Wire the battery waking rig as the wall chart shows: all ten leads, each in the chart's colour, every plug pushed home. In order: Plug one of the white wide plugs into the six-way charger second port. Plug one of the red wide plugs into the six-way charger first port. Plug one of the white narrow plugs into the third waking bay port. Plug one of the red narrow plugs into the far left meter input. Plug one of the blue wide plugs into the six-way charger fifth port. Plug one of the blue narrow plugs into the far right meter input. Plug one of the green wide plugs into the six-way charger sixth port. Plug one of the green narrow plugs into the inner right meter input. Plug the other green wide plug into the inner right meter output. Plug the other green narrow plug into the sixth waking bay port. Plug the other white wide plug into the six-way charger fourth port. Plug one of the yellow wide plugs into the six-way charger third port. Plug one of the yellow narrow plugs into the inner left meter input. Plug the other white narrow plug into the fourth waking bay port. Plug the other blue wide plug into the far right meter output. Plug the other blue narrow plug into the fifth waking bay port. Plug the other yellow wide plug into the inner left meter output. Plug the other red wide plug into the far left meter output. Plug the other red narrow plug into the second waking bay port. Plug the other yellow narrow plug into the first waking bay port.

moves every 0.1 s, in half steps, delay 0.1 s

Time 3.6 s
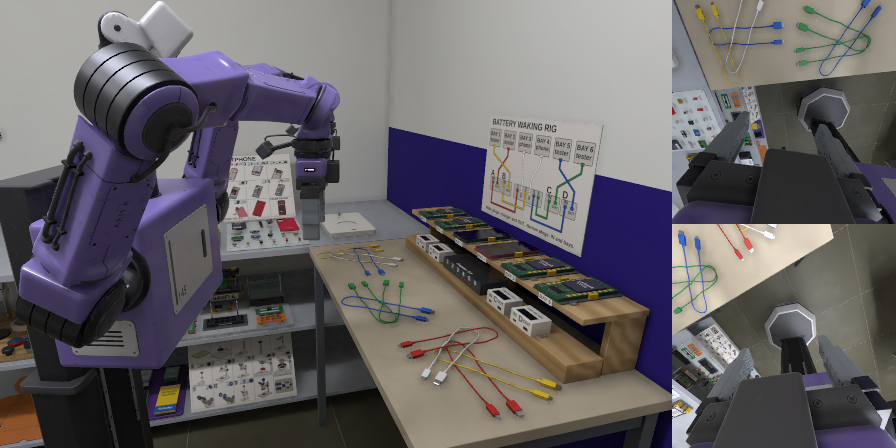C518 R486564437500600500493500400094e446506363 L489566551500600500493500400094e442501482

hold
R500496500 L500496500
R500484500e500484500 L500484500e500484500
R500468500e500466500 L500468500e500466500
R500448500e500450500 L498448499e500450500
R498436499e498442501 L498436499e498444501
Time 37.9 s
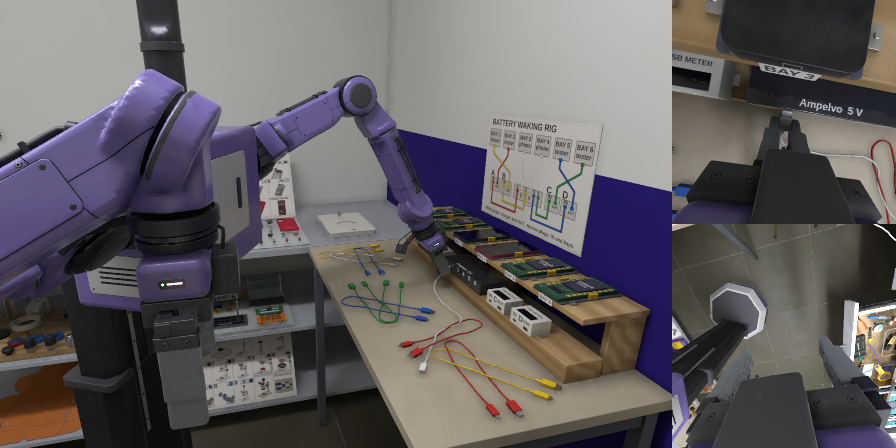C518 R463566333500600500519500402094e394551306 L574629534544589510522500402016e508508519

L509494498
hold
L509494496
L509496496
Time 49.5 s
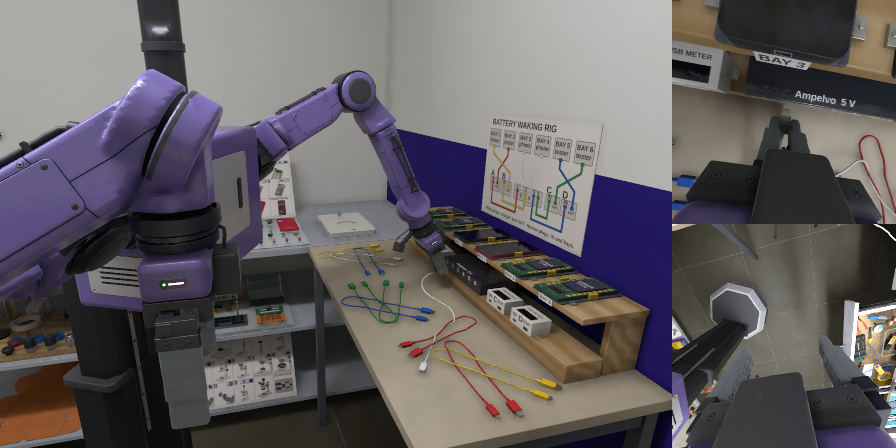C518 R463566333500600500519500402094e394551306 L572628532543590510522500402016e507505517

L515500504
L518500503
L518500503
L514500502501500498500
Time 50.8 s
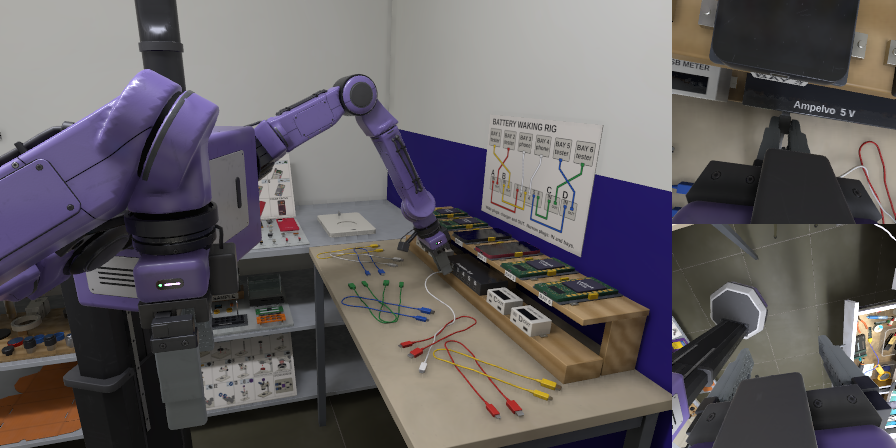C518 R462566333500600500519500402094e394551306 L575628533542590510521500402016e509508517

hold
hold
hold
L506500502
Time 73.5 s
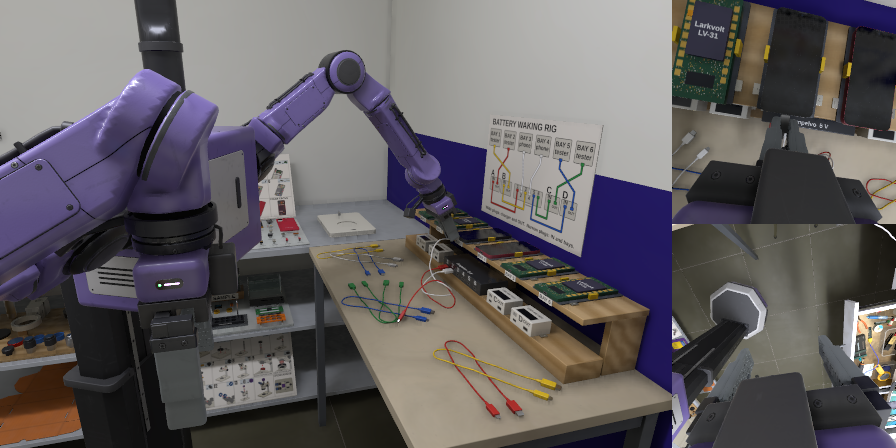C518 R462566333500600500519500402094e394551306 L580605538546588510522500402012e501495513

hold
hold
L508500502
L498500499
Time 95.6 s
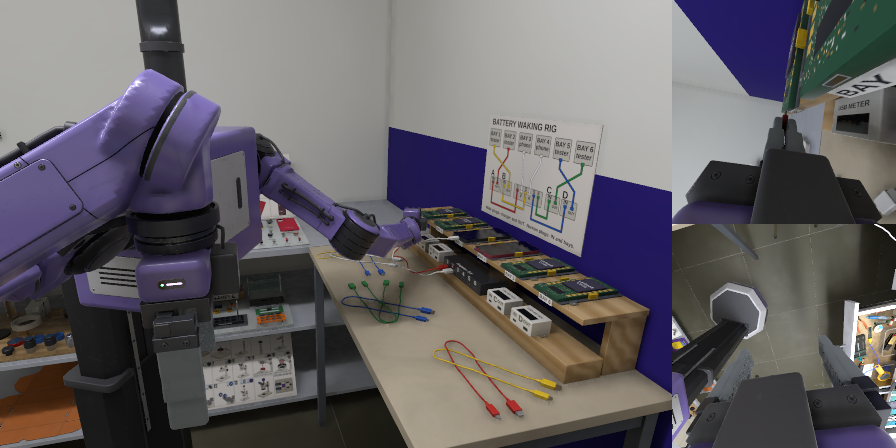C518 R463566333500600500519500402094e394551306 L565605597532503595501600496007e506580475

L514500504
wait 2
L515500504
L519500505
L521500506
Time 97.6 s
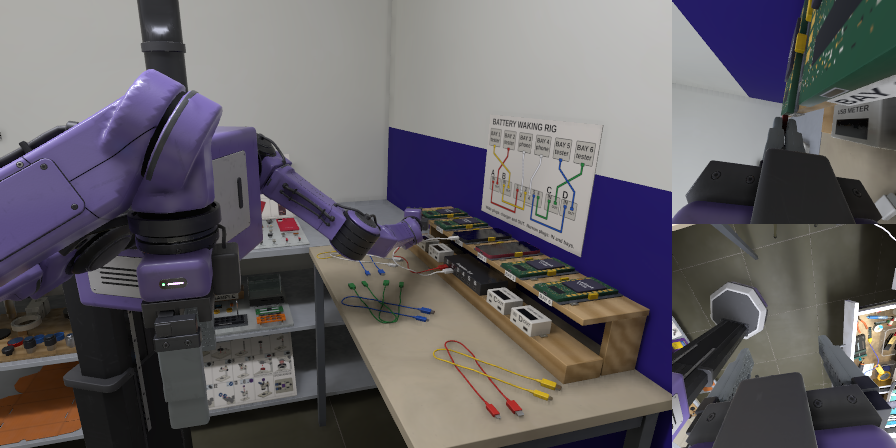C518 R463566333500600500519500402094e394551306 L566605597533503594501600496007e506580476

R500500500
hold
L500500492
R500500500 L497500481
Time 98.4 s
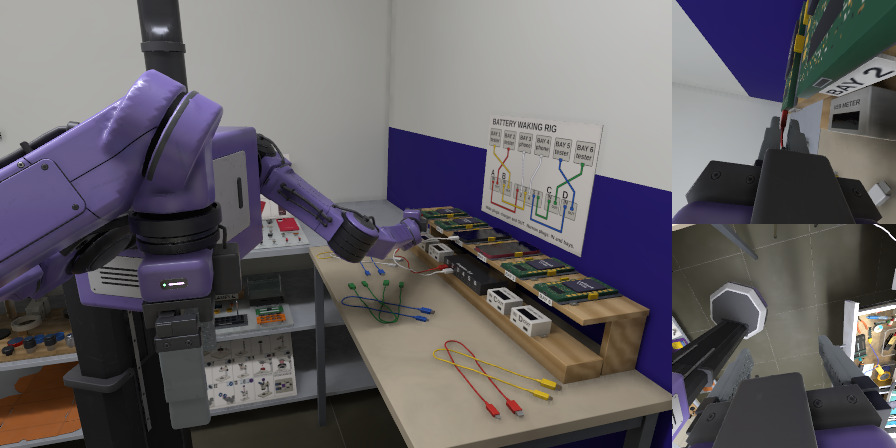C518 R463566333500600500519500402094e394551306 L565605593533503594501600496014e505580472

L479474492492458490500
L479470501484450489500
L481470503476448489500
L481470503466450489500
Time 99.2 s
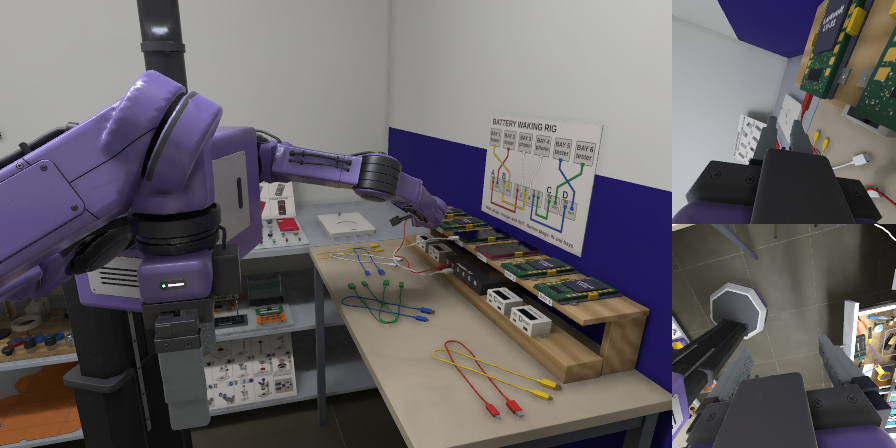C518 R463566333500600500519500402094e394551306 L558597591491525596517596477022e519545477

L498488508429484479500
L504492509424494475500
L508496510423504471500
L509500511423512465500
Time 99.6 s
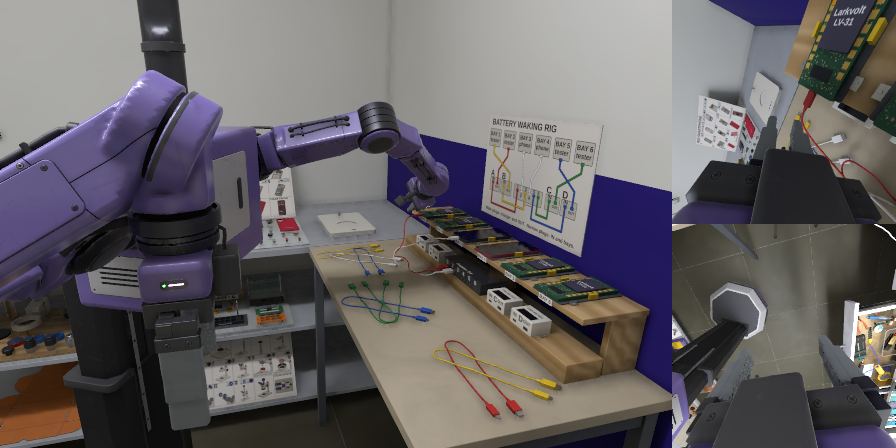C518 R463566333500600500519500402094e394551306 L558595592486560579530578446022e518521493

L513504512424522459500
L515506512426530451500
L517508513428536443500
L519510513434542437500
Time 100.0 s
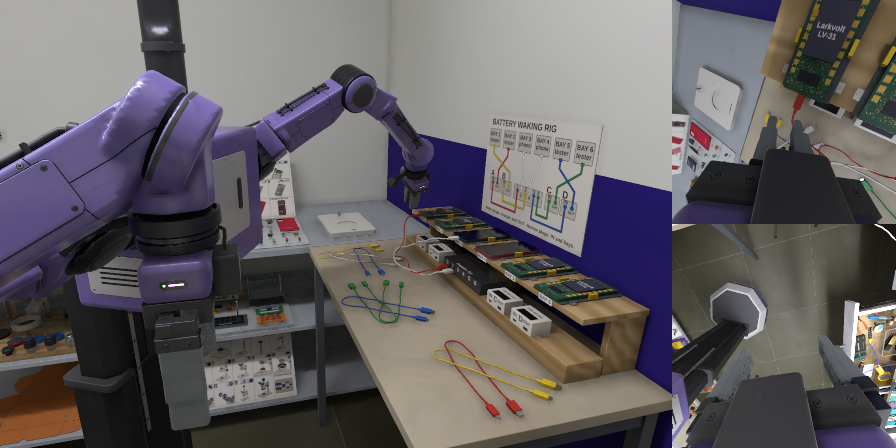C518 R463566333500600500519500402094e394551306 L559595594508588547536541416022e504502519

L522520510447538444500
L523534506467526462500e421558607
L524542502e478554550
L524542502
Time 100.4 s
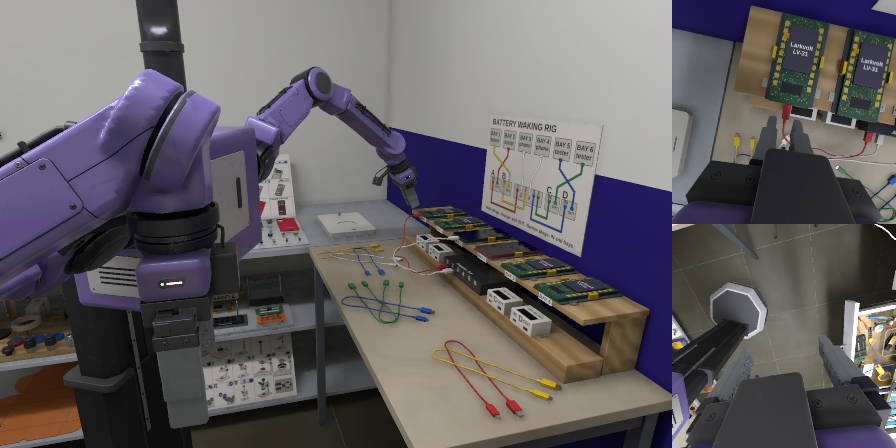C518 R462566334500600500519500402094e394551306 L562597596542590513524502403022e481505547

L518534501
L512526503
L505516504
hold
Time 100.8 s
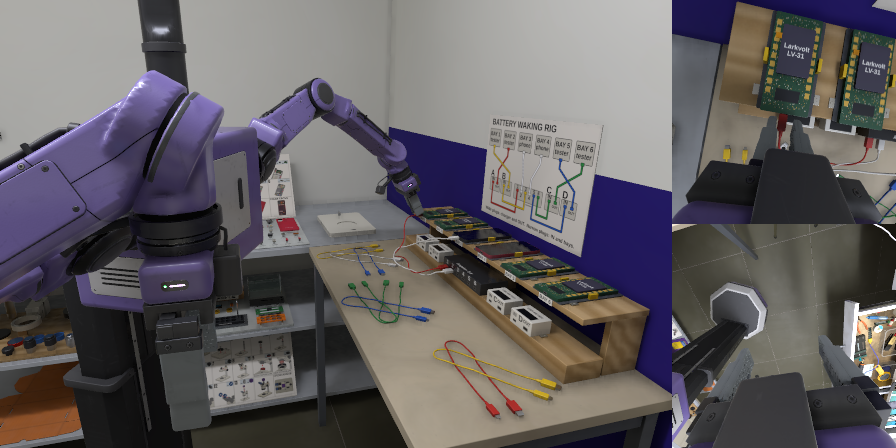C518 R463566333500600500519500402094e394551306 L566603596544589510522500403022e483511549

L502504501500500500478
hold
hold
hold
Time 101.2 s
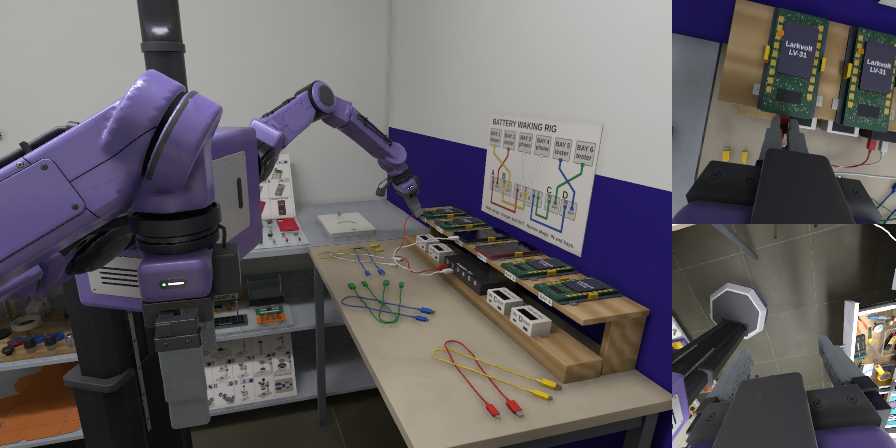C518 R463566333500600500519500402094e394551306 L566604597544589510522500403012e484512550

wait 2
L496498499
L492498498
L486500496
L479500494
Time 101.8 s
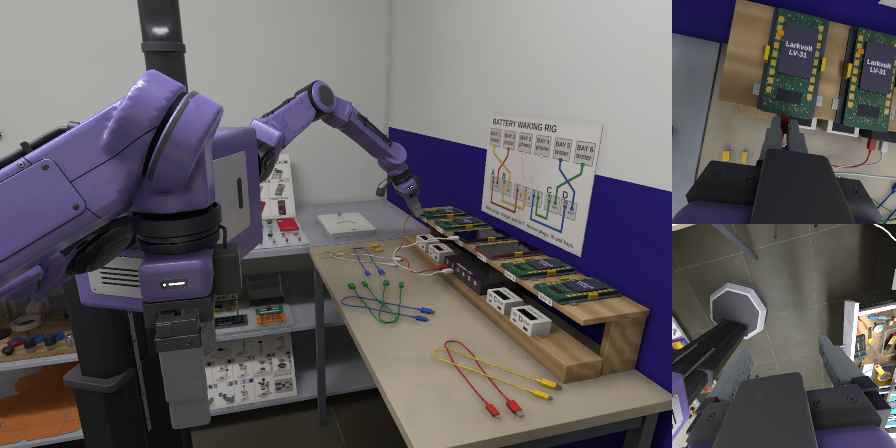C518 R463566333500600500519500402094e394551306 L566604597544589510523500403012e483511550

L471498492
L463502490
L461516490
L465536491
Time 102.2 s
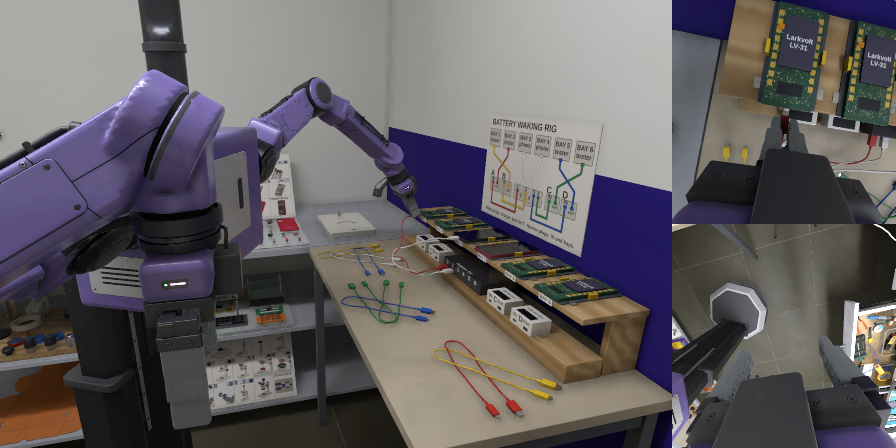C518 R463566333500600500519500402094e394551306 L563604596545589510522500403012e481509550

L467566483
L470586473
L483592471
L497588474
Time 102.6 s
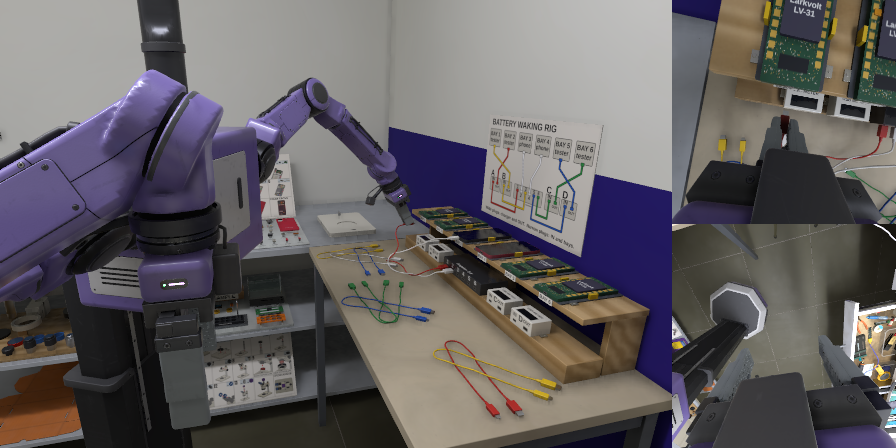C518 R463566333500600500519500402094e394551306 L558613593544589510522500403012e479510551

L511572484
L516554494
L513530499
hold
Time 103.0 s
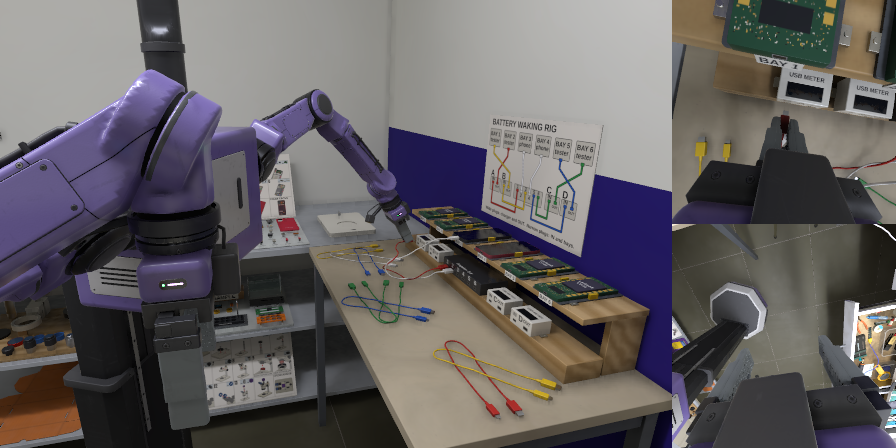C518 R463566333500600500519500402094e394551306 L558626590544589510522500403012e482518553

hold
L500500500
hold
hold
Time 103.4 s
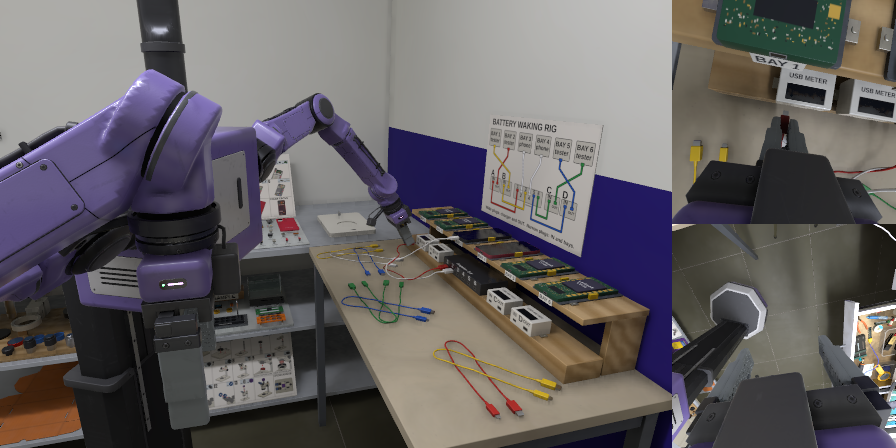C518 R463566333500600500519500402094e394551306 L559627590544589510522500403012e483520553

L506500502
L510500501
L514498502
L516500502
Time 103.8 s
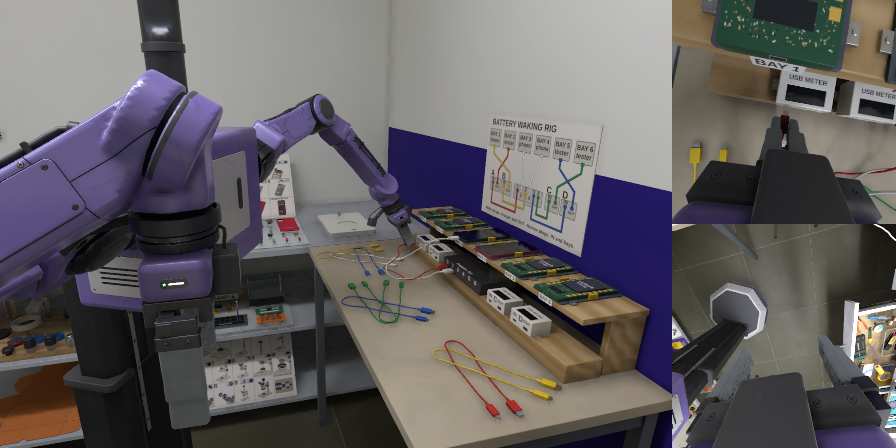C518 R463566333500600500519500402094e394551306 L560627590544589510522500403012e483520553

L519498505
L519500505
hold
hold
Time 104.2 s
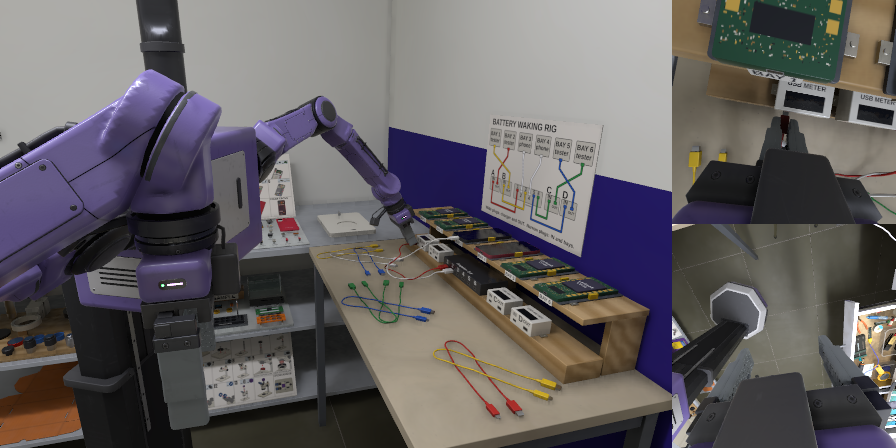C518 R463566333500600500519500402094e394551306 L561627591543590510522500402012e485522553

hold
L512500503
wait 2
L515500504
L520500503
L522500504
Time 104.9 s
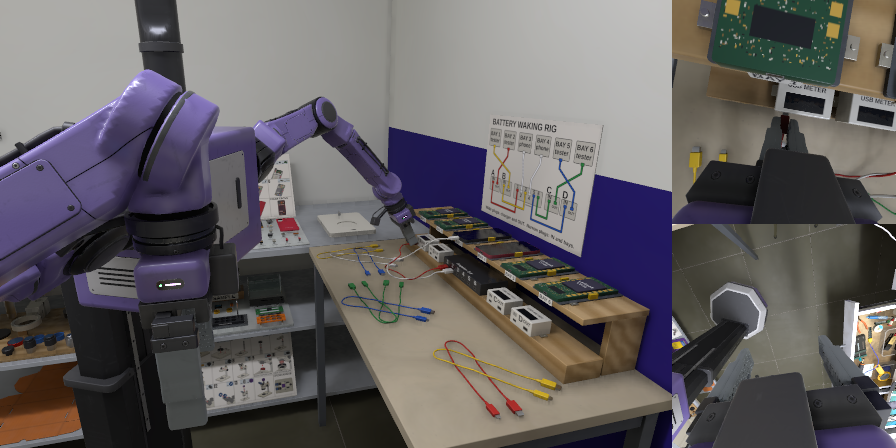C518 R462566333500600500519500402094e394551306 L562627591543590509522500403012e486522553

L526500505
hold
hold
hold
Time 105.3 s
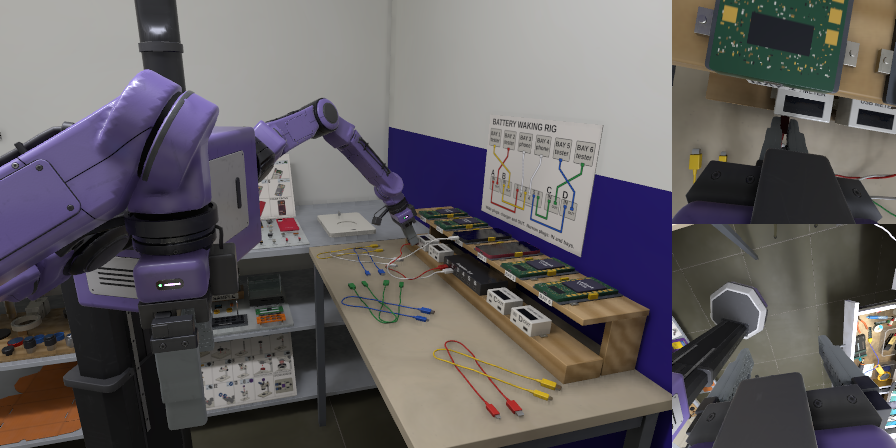C518 R462566333500600500519500402094e394551306 L563627591542590509522500402012e487523552

hold
L508498502
L500500500
L498500499
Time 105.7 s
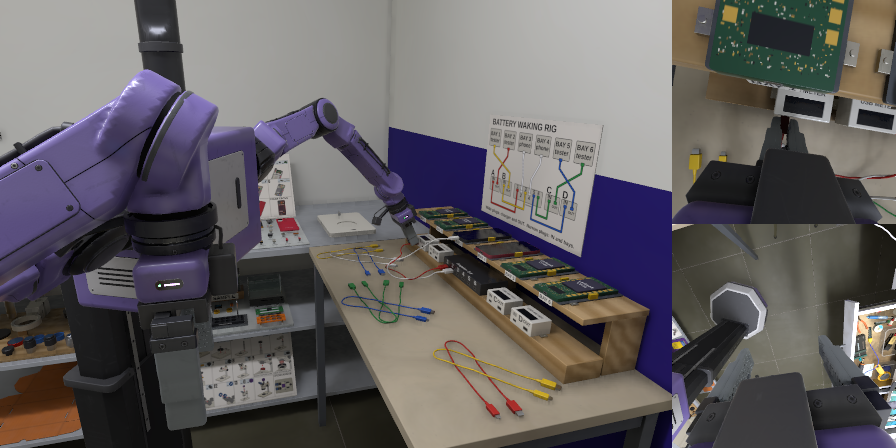C518 R462566333500600500519500402094e394551306 L563627591543590509522500403012e487523552

hold
L499498498
hold
L499498498
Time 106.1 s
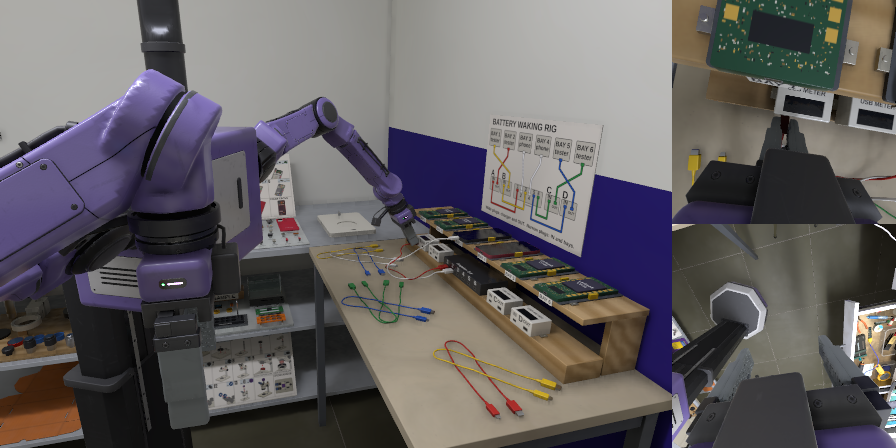C518 R463566333500600500519500402094e394551306 L563627591544589510523500403012e486522553

hold
L498498499500500500510
L498498499500500500507
hold
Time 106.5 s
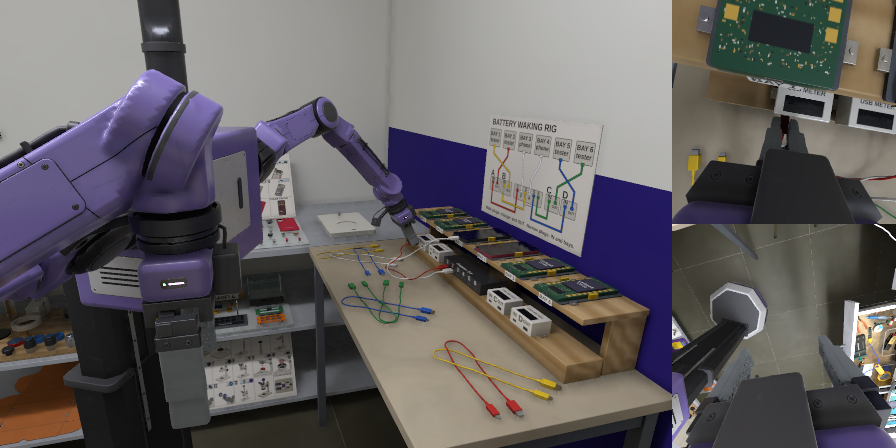C518 R463566333500600500519500402094e394551306 L563627591544589510523500403022e485522553

L501498498
L495486496
L485460494
L470426490500502500500
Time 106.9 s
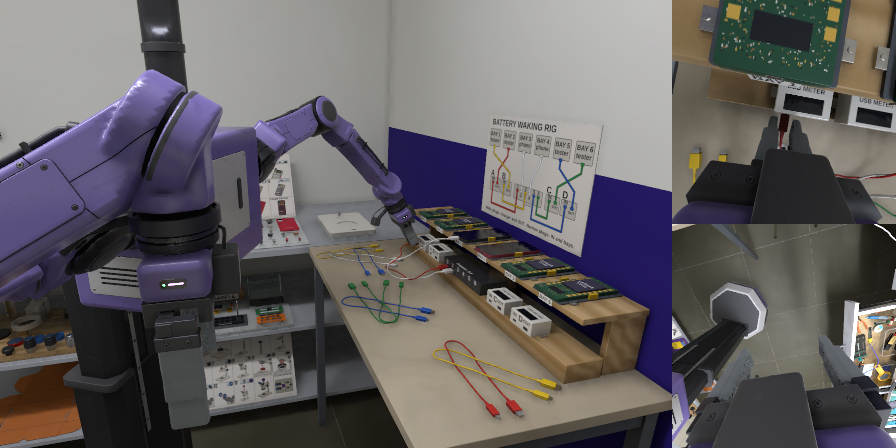C518 R463566333500600500519500402094e394551306 L562626591544589510523500403019e485521553

L454394486500504500500
L443376474501508498510e446384469
L439372459501514498500e445376452
L446386431501520498500e459380431
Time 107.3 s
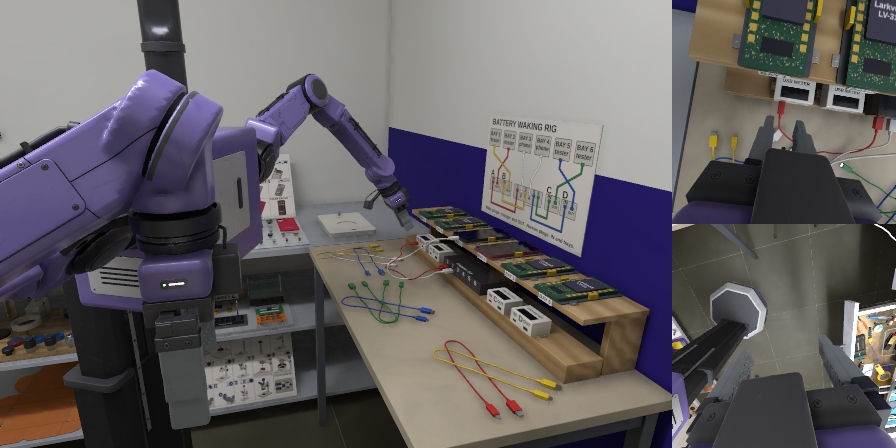C518 R463566333500600500519500402094e394551306 L555610588545589509520500402029e479507550

L458408402501528498500e474392418
L476436375501532496500e487412418
L491464357499536496500e495434428
L502484347499538496500e499454444
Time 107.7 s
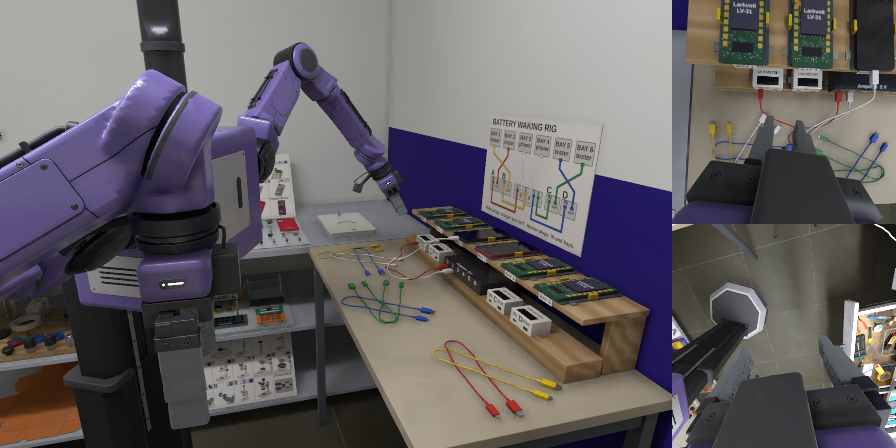C518 R463566333500600500519500402094e394551306 L549595572548588503505501400029e473489539

L507498344499540496500e502468455
L509502345499540496500e503478466
L509504343497540495500e503484472
L509508343497540495500e504492485
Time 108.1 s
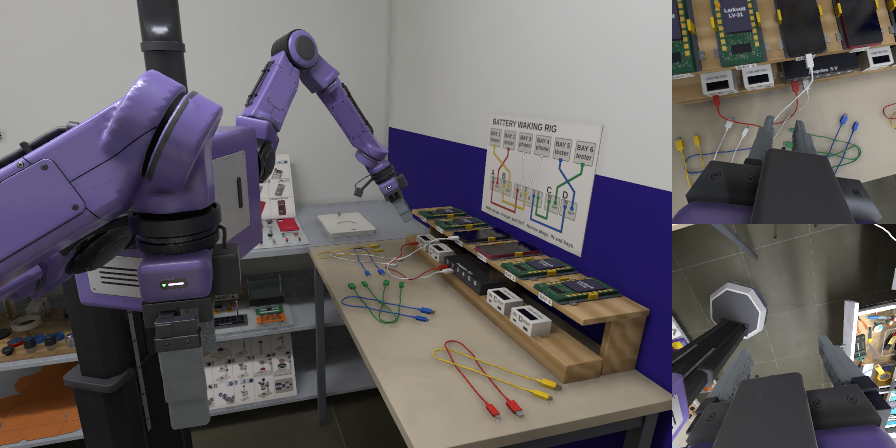C518 R463566333500600500519500402094e394551306 L550594547550586493484501401029e473483530

L509516343497538495500e508504500
L508534349497536495500e517522521
L508552355497532495500e528544543
L508572372497526497500
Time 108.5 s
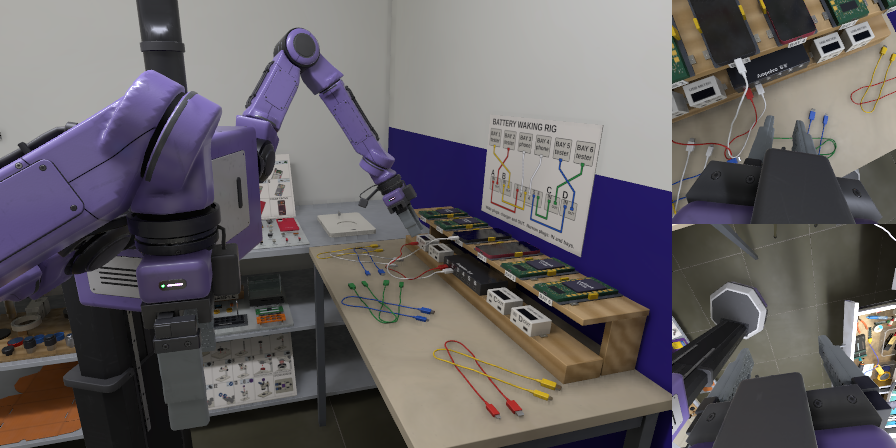C518 R463566333500600500519500402094e394551306 L552597522550585481464501407029e474483529

L508588388497520497500
L506592410
L504584433499506498500
L503562457
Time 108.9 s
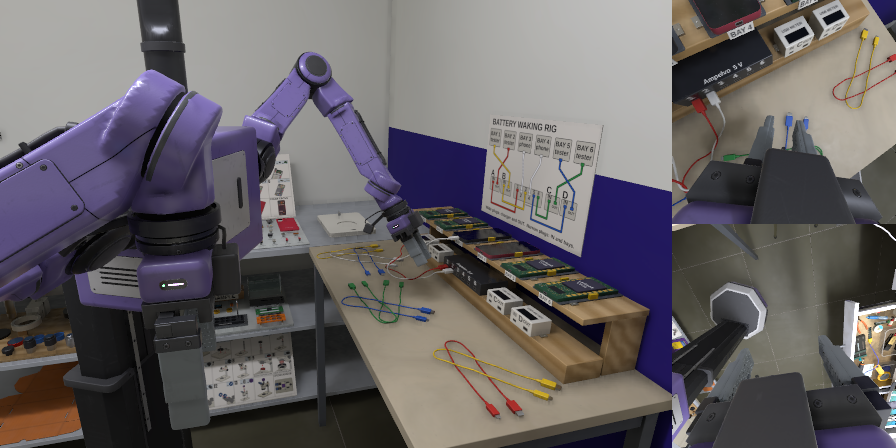C518 R463566333500600500519500402094e394551306 L553611504548584475454500411029e481495540

L502536478
L500514492500500500500
L501504498
hold
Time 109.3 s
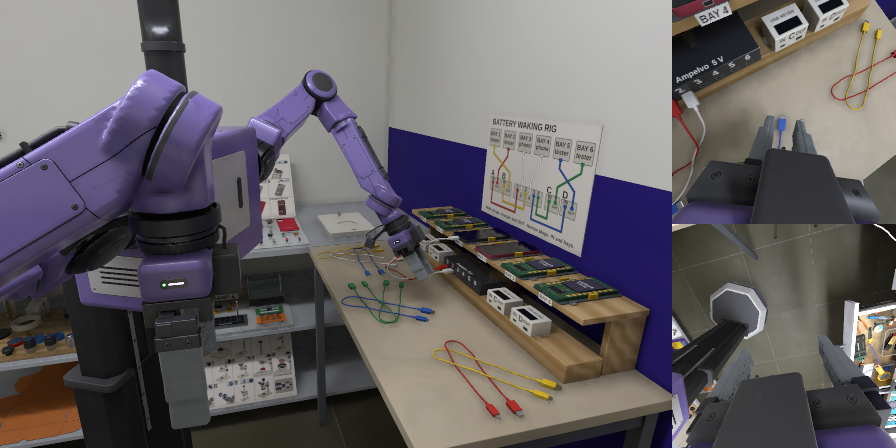C518 R463566333500600500519500402094e394551306 L553617500549584475454500411029e485506546

hold
L501532498500498500500
L499564496500496500500
L498596493500494500500
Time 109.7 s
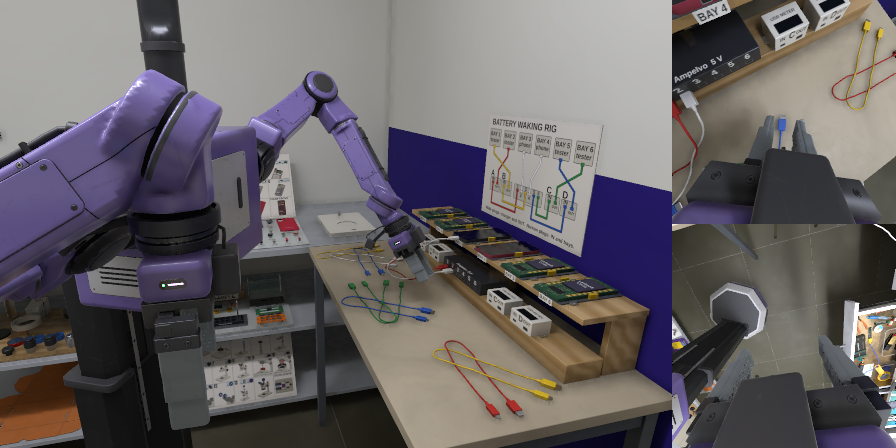C518 R463566333500600500519500402094e394551306 L554619500548584475454500411029e485506546

L499608496500492500500
L501598498
L499576502
L499546502
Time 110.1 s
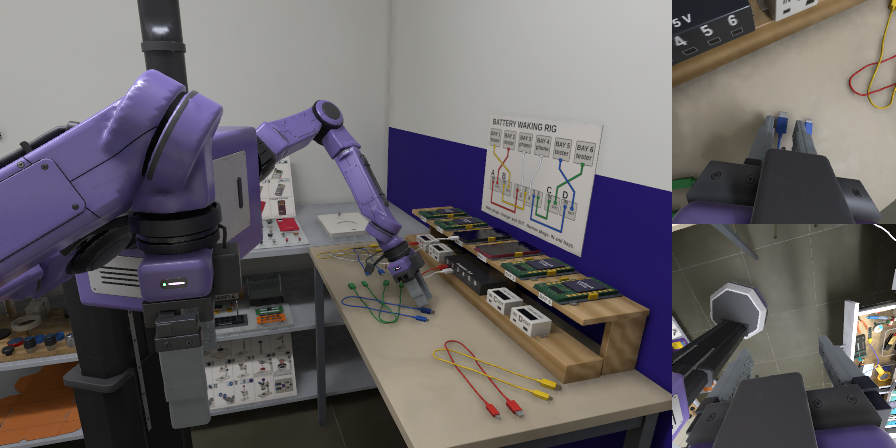C518 R463566333500600500519500402094e394551306 L554636499549584477457500410029e489524551

hold
hold
hold
hold
